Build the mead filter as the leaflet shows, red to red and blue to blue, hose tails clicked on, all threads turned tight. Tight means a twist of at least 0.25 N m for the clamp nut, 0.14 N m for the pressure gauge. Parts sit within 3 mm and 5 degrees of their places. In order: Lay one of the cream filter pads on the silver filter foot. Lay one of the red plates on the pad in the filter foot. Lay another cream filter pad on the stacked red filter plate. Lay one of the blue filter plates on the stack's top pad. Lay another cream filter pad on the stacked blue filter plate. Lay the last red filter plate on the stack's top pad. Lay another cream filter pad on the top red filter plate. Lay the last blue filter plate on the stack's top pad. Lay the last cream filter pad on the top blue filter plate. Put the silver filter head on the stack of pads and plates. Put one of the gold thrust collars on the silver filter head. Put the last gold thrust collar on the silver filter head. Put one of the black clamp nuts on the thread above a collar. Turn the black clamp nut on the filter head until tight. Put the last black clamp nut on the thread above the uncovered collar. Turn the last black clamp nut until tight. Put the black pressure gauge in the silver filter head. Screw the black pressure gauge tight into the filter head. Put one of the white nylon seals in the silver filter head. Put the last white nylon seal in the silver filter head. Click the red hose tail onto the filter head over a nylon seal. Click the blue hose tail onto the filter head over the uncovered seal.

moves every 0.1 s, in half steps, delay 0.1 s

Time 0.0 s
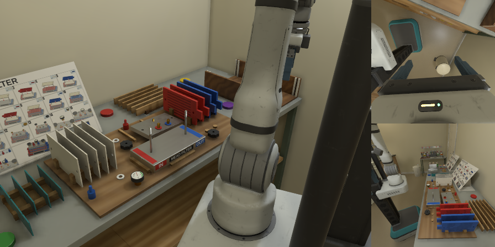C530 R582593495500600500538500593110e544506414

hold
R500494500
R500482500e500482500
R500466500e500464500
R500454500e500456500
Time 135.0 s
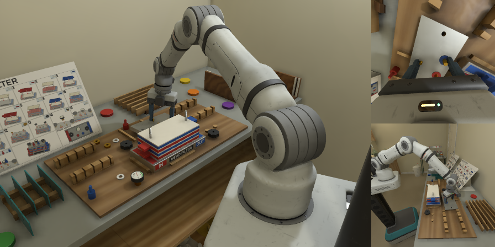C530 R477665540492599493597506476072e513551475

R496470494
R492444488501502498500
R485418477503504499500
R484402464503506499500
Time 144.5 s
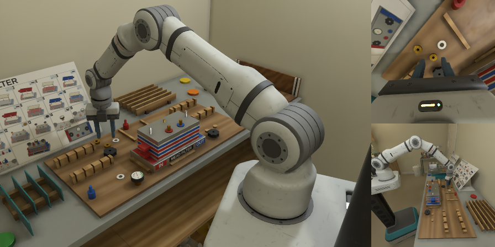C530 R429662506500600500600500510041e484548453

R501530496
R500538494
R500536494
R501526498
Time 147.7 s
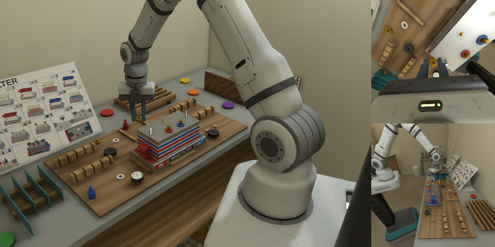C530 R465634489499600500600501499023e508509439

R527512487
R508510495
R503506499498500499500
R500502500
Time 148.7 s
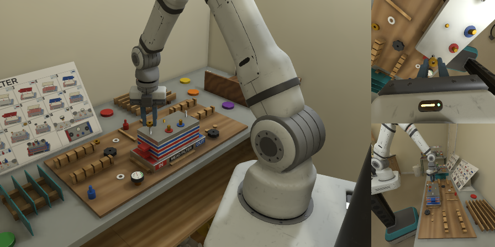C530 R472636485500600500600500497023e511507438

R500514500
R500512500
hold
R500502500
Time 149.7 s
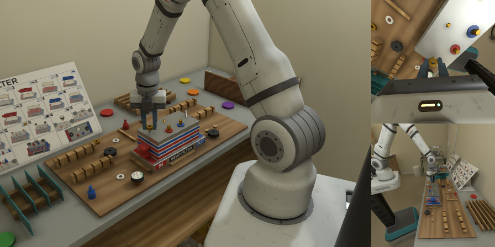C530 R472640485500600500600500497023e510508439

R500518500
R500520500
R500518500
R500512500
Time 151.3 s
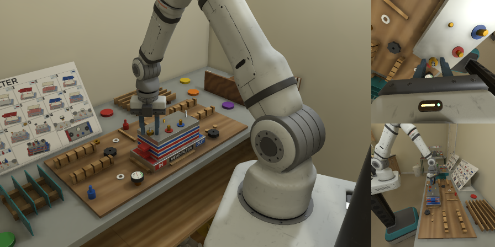C530 R472645485500600500600500497036e508511441

R499486502
R497468503
R489454507500498500500
R466454521500494500500
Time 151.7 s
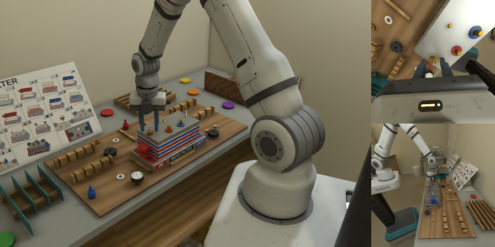C530 R471641485500600500600500497036e509510440

R444466534500488500503
R425490544500482500500
R418510548500476500504
R414528546500472500500
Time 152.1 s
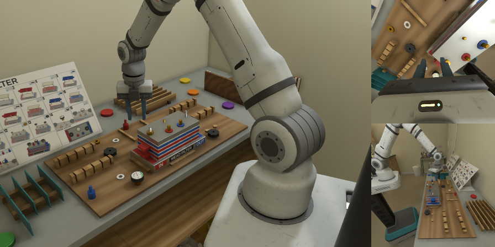C530 R458635493500600500600500508039e506512440

R413538544500472500500
R414544540502472501500
R417548537502472501500
R419550538499474502500
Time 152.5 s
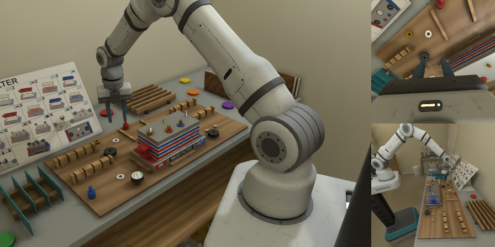C530 R440643502501600500596499529040e494527448

R420554536499474502500
R423554535502474501500
R430552531502476501500
R451546522501484503500
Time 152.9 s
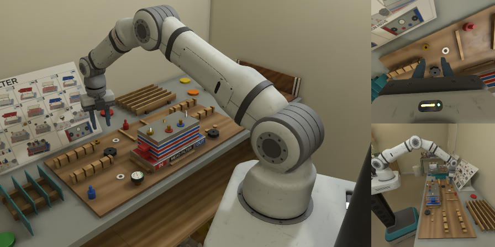C530 R423655510501600500588499547040e483548453

R472538513501492503500
R489522507502496501500
R497510501
hold
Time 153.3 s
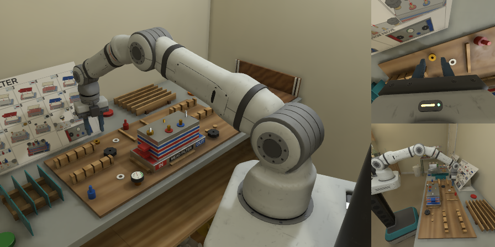C530 R417662512500600500585500552040e479562455

hold
hold
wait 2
R501508498
R501516496
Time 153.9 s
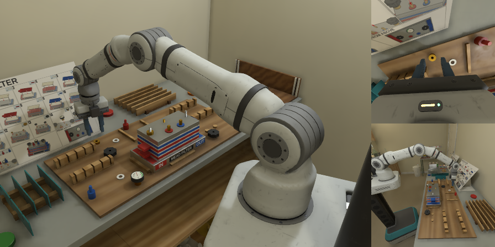C530 R417662512500600501585500552040e479562455

R500530494
R500538494497500501500
R502538494
R501530498500500500500
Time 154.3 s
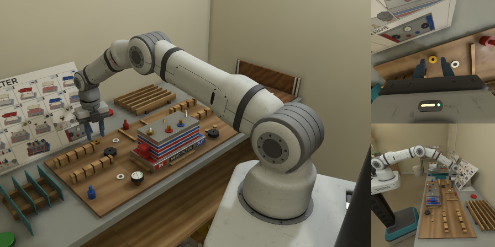C530 R417668511500600500585500552040e479565455

R498516499
R500510500
hold
hold
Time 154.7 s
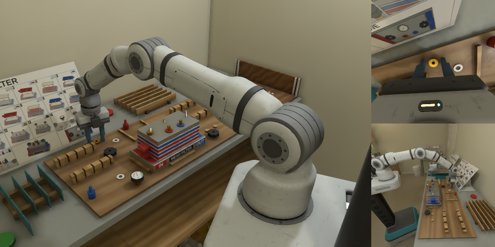C530 R417672511500600500585500552040e478569456

R501500498500500500460
hold
hold
hold
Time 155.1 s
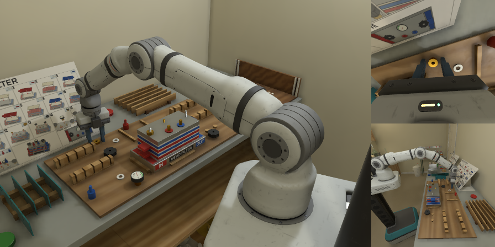C530 R418672511500600500585500552033e478568456

hold
hold
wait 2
R500492500
R500480500
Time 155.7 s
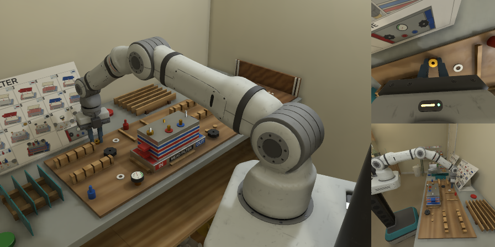C530 R418672511500600500585500552021e478568456

R500458500
R502440501
R510430502
R523434500500502500500
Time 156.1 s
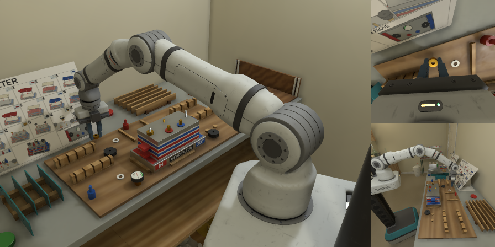C530 R418664511500600500585500552021e479562455

R553444501498506499500
R581454501498510499500
R597460503500512500500
R601462504501514498500
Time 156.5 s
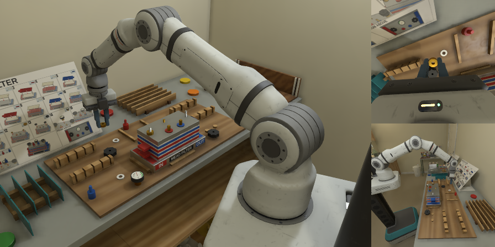C530 R428652511500600499587501549021e486546454

R601464504501514498500
R601464504500514500500
R603464505500516500500
R602466507498516499500
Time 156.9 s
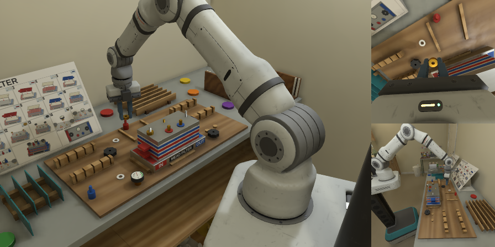C530 R450644512500600500592500539021e498530454

R602470507499516497500
R605472506501518498500
R605474506500518500500
R605478506500520500500
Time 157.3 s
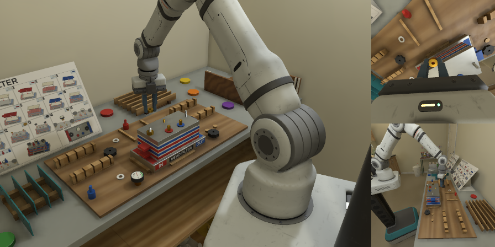C530 R472638513500600500596500527021e511519453

R605484506500520500500
R602488502501518498500
R579498500501516498500
R553508501498512499500
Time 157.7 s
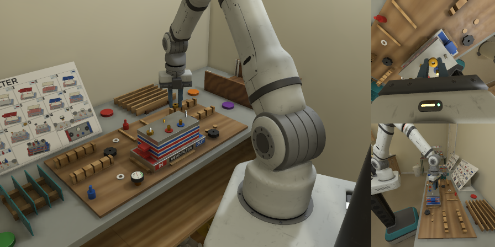C530 R495634514499600500599501513021e523511451

R525512501
R508510501
hold
hold
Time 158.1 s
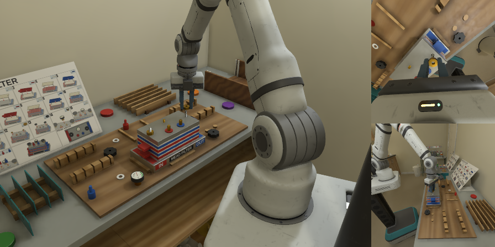C530 R502636514500600500600500508021e527511452

hold
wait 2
R499502502
R499506504
R499512504
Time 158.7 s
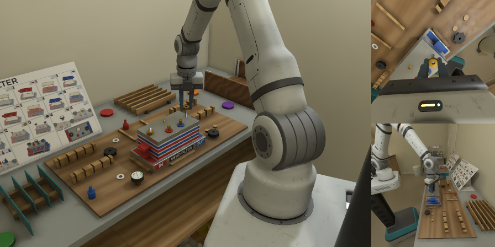C530 R502636515500600500600500508021e527511453

R497514501502500501500
R499512502
R500506500
hold
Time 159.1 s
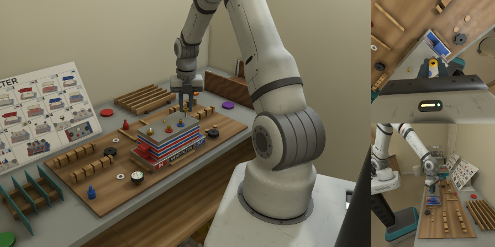C530 R502639515500600500600500508021e526513454

hold
R500500500
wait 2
R500502500
R500506500
R500512500
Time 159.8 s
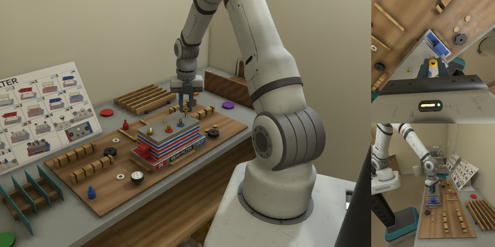C530 R502639515500600500600500508021e526513454

R500518500
R500520500
R500518500
R500512500
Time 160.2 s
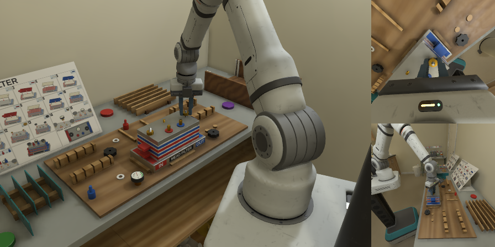C530 R502643515500600500600500508021e525515456

hold
hold
R500500500
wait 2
R500500500500500500513
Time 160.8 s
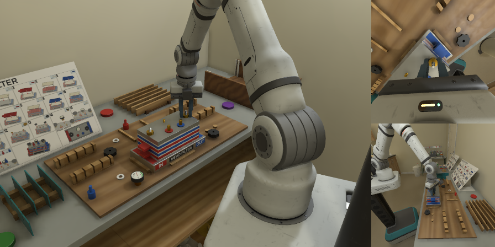C530 R502645515500600500600500508021e525516457

hold
hold
hold
R500498500
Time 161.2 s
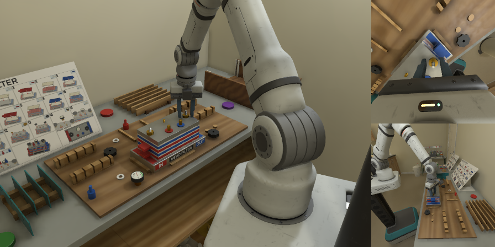C530 R502645515500600500600500508034e525516457

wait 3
R500494500
R500486500
R503470499500498500500
R504456500500494500505
